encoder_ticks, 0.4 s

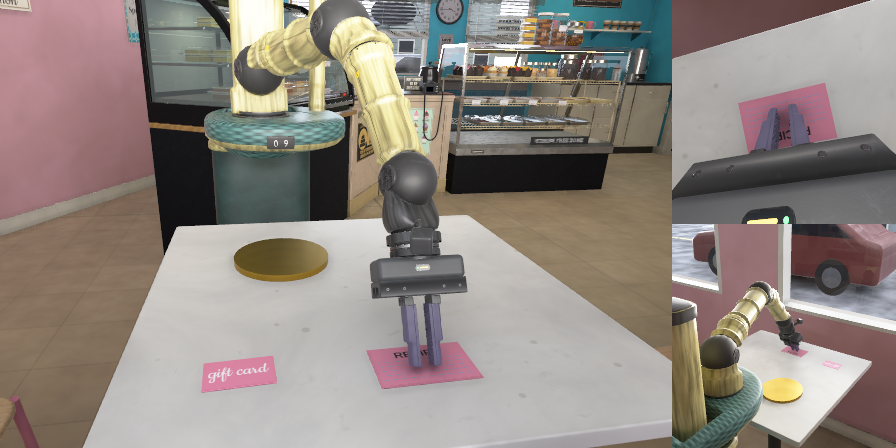R joints -20 74 -8 62 -6 16 25, 772 175 18, 49 0 -87, 0 -100 0, 15. Torso joints 665. Camera 1232 -24 360, -93 17 -33, 17 98 2
1818,2889,1952,2755,1980,2234,2336,15,665

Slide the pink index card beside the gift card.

1892,2847,1980,2872,1960,2155,2281,15,664
